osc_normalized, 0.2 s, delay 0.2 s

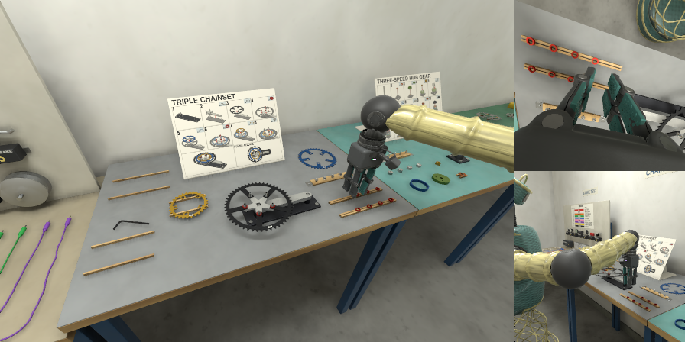R 675 -265 943, 0 0 -100, -39 92 0, 24. Base. Camera 137 4 1383, 81 5 -59, 6 -100 0

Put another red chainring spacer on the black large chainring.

[-0.001, -0.007, -0.121, 0.000, 0.000, 0.000, 0.56, 0.000, 0.000, 0.000]
